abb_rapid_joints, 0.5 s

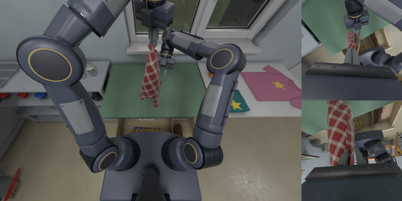R joints -6 49 19 63 0 110 -131, 433 -55 1033, -68 21 -70, -30 -96 0, 22. L joints -33 34 28 46 -32 115 -168, 419 -10 1256, 7 0 -100, -57 -82 -4, 2. Torso joints 484. Base. Head 0 60. Camera 40 0 1481, 50 0 -87, 0 -100 0
T_ROB_R: MoveAbsJ [-6.4,49.3,18.7,63.2,-0.5,110.2,-130.8], vmax, fine, tool0;
T_ROB_R: g_MoveTo 21.9;
T_ROB_L: MoveAbsJ [-33.5,34.2,27.7,46.3,-32.2,114.9,-167.6], vmax, fine, tool0;
T_ROB_L: g_MoveTo 2.1;
Set_torso [484.3];
Set_base [0.0,0.0,0.0];
Set_head [0.0,60.2];

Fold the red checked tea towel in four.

T_ROB_R: MoveAbsJ [-5.8,48.1,18.8,65.1,-0.4,109.5,-131.0], vmax, fine, tool0;
T_ROB_L: MoveAbsJ [-33.5,34.2,27.7,46.2,-32.2,114.9,-167.7], vmax, fine, tool0;
T_ROB_L: g_MoveTo 0.0;
Set_base [-0.2,0.0,0.0];
